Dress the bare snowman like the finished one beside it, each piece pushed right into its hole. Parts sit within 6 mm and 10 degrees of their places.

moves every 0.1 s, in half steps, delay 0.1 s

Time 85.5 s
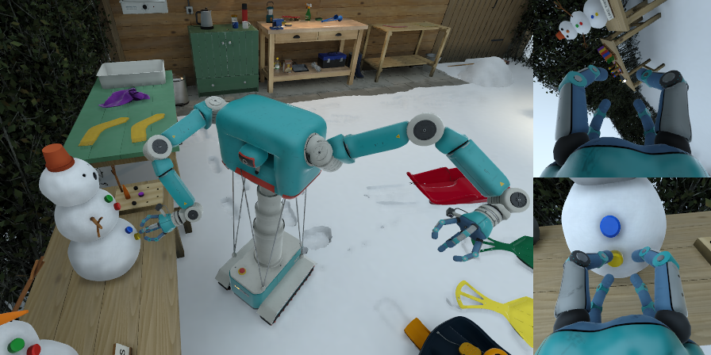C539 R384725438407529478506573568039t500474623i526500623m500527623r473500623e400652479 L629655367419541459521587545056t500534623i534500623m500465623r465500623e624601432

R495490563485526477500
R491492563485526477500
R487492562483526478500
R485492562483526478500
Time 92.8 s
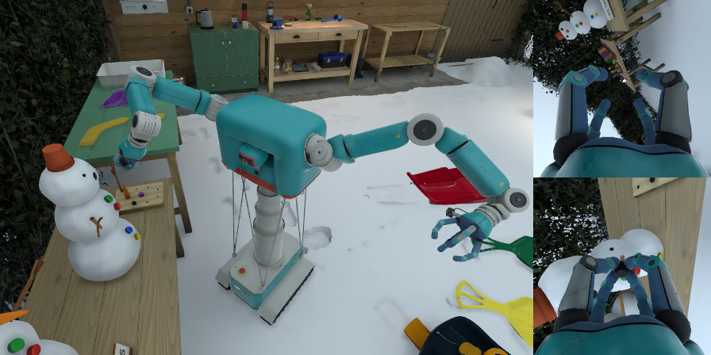C539 R381647445436576512554556437014t500486621i513500621m500514622r486500621e394595503 L629655367419541459521587545056t500534623i534500623m500465623r465500623e624601432

R496446406503500530500e579484415
R488450409503500530500e580496419
R485452415501498528500
R481466436501498524500
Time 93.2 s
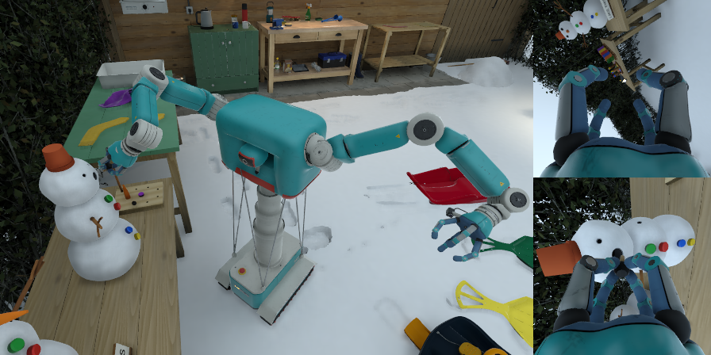C539 R379635425421559514539568438014t500486621i513500621m500514622r486500621e410594486 L629655367419541459521587545056t500534623i534500623m500465623r465500623e624601432

R479482460502500518500
R486492481501500510500
hold
hold
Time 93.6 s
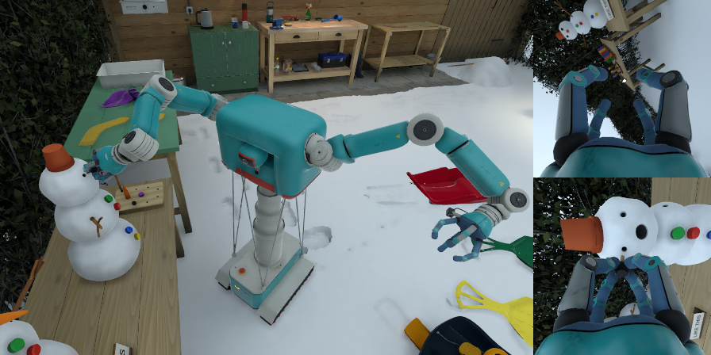C539 R375632417415550515532573439014t500486621i513500621m500514622r486500621e414597480 L629655366419541459521587545056t500534623i534500623m500465623r465500623e624601432

hold
R492506505
R485512508
R483514510
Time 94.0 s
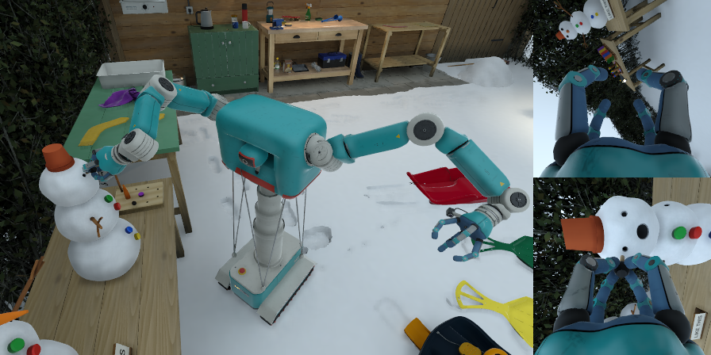C539 R374633417415550514532572439014t500486621i513500621m500514622r486500621e412598481 L629655367419541459521587545056t500534623i534500623m500465623r465500623e624601432

R483510508i466500472m499463466
R486506504t500527479m499463466
R488504503m499463467
R492502503m499463467
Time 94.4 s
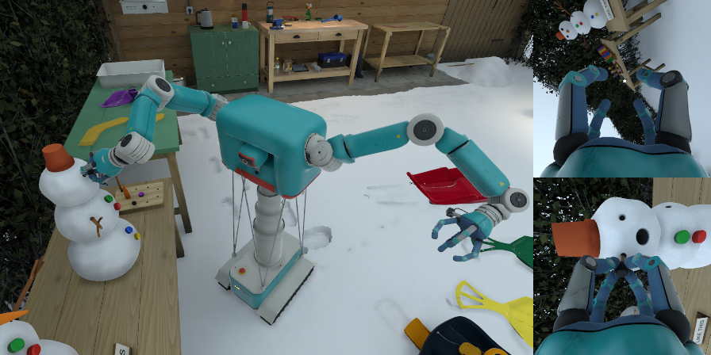C539 R371635418415550514532572439014t500486621i513500621m500514622r486500621e410599482 L629655367419541459521587545056t500534623i534500623m500465623r465500623e624601432

Rm499463467
Rm499463466
Rm499463466
R498498500m499463466
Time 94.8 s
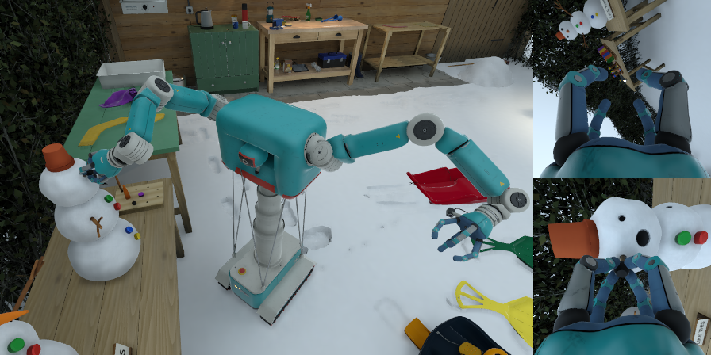C539 R370636419415550515532572439014t500486621i513500621m500514622r486500621e410599482 L629655367419541459521587545056t500534623i534500623m500465623r465500623e624601432

R488504501i466500473m499463467
R478510504m498463466
R472512505m498463466
R474512505m498463466
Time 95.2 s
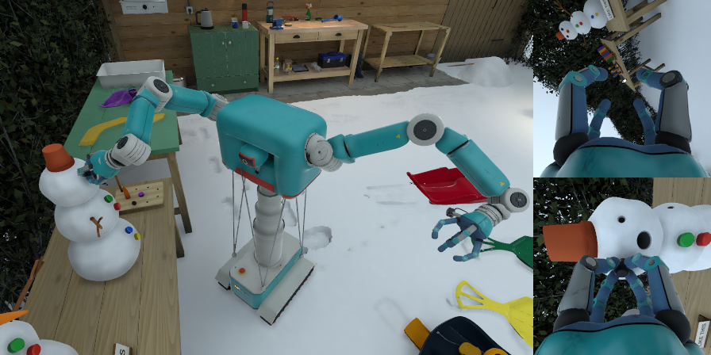C539 R367638419415550515532572439014t500486621i514500621m500514622r486500621e409600482 L629655367419541459521587545056t500534623i534500623m500465623r465500623e624601432

R482506502m498463466
Rm498463466
Rm498463466
Rm498463466
Rt500521485i473500481m498469477r529500479
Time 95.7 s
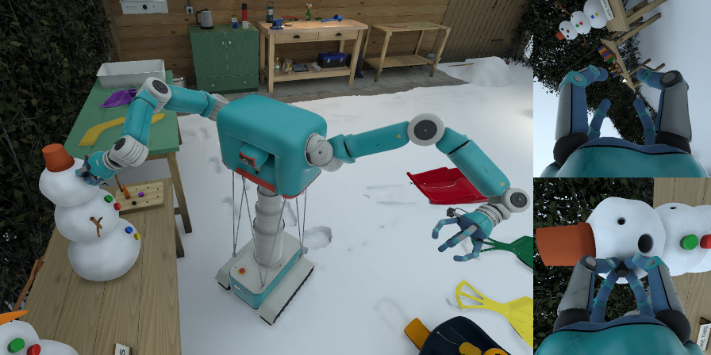C539 R366639420415550514532572439014t500486621i514500621m500514622r486500621e407601483 L629655367419541459521587545056t500534623i534500623m500465623r465500623e624601432

R494500501t500508496i489500495m499488494r511500495
R498498502t500499500i501500500m500501500r499500500
R498496502t500498500i502500500m500502500r498500500
Rt500497500i502500500m500503500r498500500
Rt500497500i503500500m500503500r497500500
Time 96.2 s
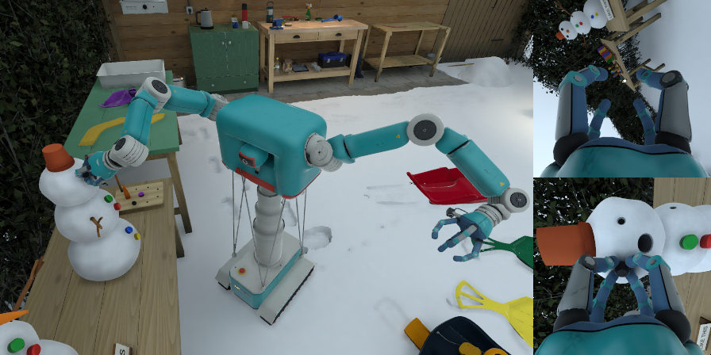C539 R366639420415550514532572439019t500484622i516500622m500516622r483500622e407600483 L629655367419541459521587545056t500534623i534500623m500465623r465500623e624601432

Rt500490501i509500501m500510501r492500501
Rt500488501i511500501m500512501r492500501
R502498500t500488502i512500502m500512501r493500501
R518490498t500495501i510500501m500509500
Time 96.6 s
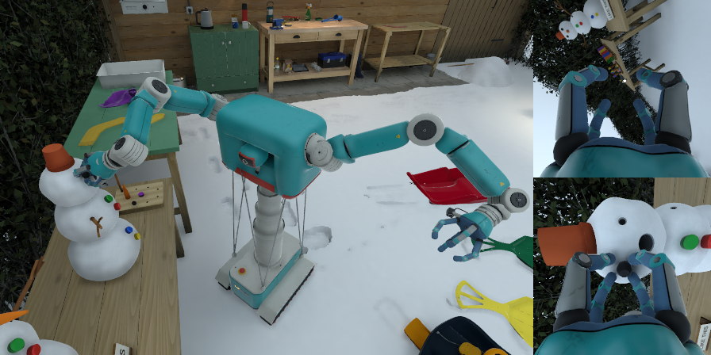C539 R366638420415550514532572439034t500476622i522500622m500523622r478500622e407600483 L629655367419541459521587545056t500534623i534500623m500465623r465500623e624601432

R538480498t500501500i508500501m500504500
R555484506500500498500t500503500i501500500m500498500e520476502
R557502522500500496500i497500500
R547532545499500494500i495500500m500497500
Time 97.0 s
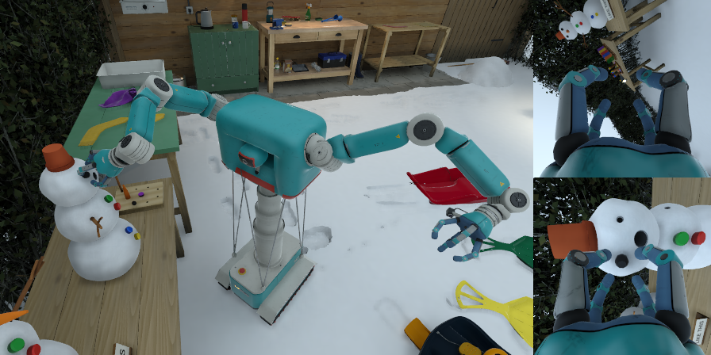C539 R372636420415551514533572439044t500472623i531500623m500530623r474500623e410598483 L629655366419541459521587545056t500534623i534500623m500465623r465500623e624601432

R533556561497500492500
R516572571497502490500i498500500
R504576572496504486500
R494578571494506485500e452512541
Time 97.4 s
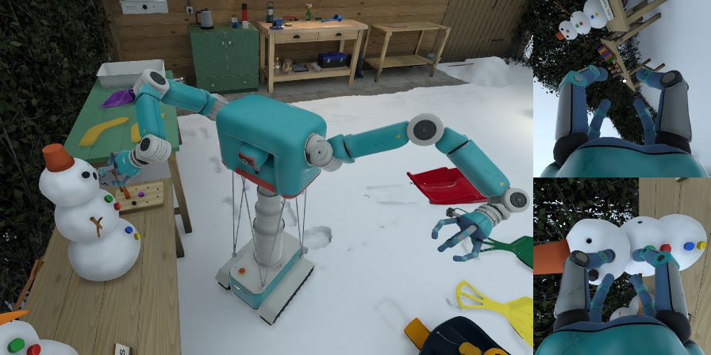C539 R380649433418556514537569438040t500473623i527500623m500527623r474500623e401596492 L629655367419541459521587545056t500534623i534500623m500465623r465500623e624601432

R488578570494508483500
R482578570494510481500
R477578569492510479500
R473576567491510477500
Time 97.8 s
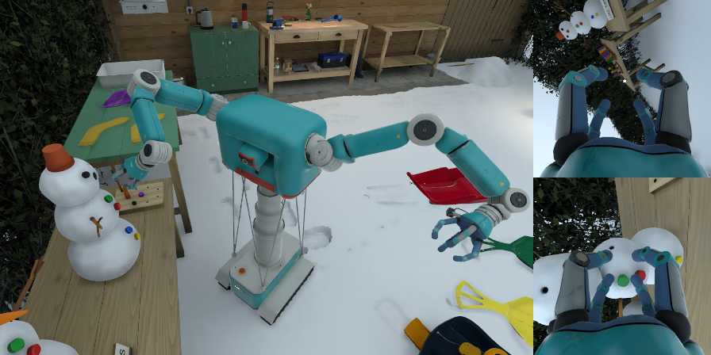C539 R378665446426565515541562433040t500473623i527500623m500527623r474500623e393600499 L629655367419541459521587545056t500534623i534500623m500465623r465500623e624601432

R471574566491512477500
R467576564489514477500e458532561
R465576564489514475500e463532564
R463576564489512475500
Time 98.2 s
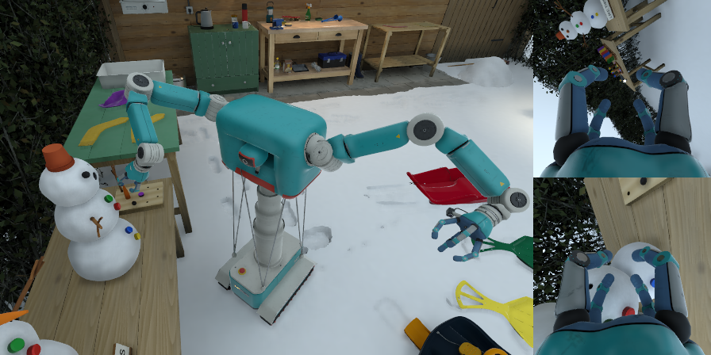C539 R371682460439578516544549425040t500473623i527500623m500527623r474500623e382607512 L629655367419541459521587545056t500534623i534500623m500465623r465500623e624601432

R463574564489514475500
R461574563489514475500
R458574561489514475500
R456574561487514475500
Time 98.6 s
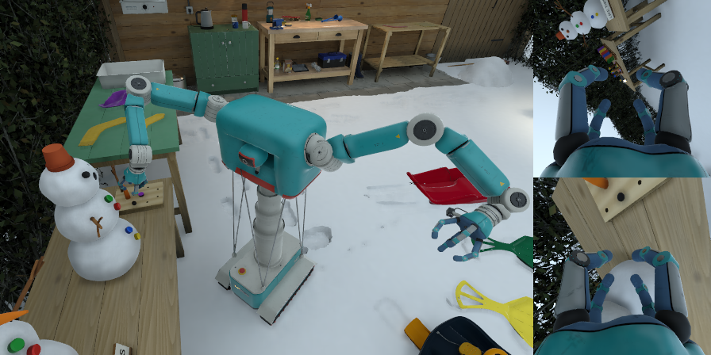C539 R364700474457589514544535417040t500473623i527500623m500527623r474500623e375615527 L629655367419541459521587545056t500534623i534500623m500465623r465500623e624601432

R454576561487514473500
R454574559487514475500e493530545
R454574557489514475500e494534539
R454576557489514475500e494542533
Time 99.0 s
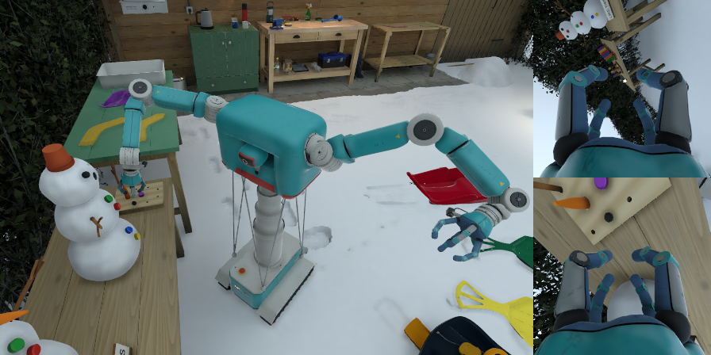C539 R354717487476597509540519410040t500473623i527500623m500527623r474500623e373622540 L629655367419541459521587545056t500534623i534500623m500465623r465500623e624601432

R454578557489514477500e495546525
R457572551490514481500e496546515
R462566542490512483500e495550509
R477556525493506489500e498542498
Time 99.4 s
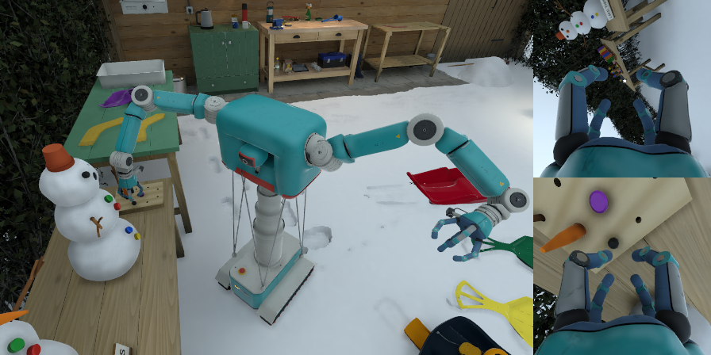C539 R345734499494600504532505405040t500473623i527500623m500527623r474500623e371632545 L629655367419541459521587545056t500534623i534500623m500465623r465500623e624602432

R489550513495504492500e496538486
R498542504e498530486
R500534500e499528488
R500520500
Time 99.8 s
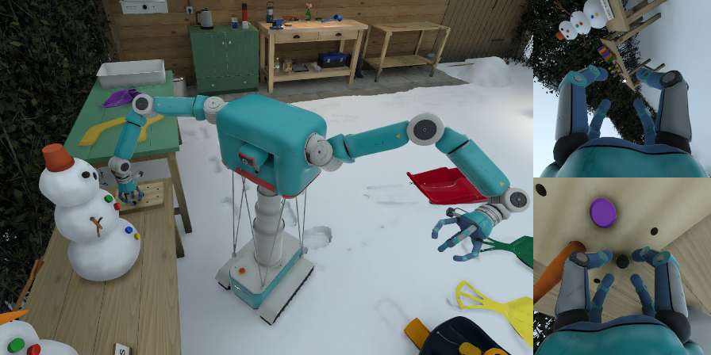C539 R342745502500600500528500404040t500473623i527500623m500527623r474500623e371640544 L629655367419541459521587545056t500534623i534500623m500465623r465500623e624601432

hold
hold
hold
Rt500504500i496500500m500497500r504500500
Rt500512500i488500500m500489500r512500500
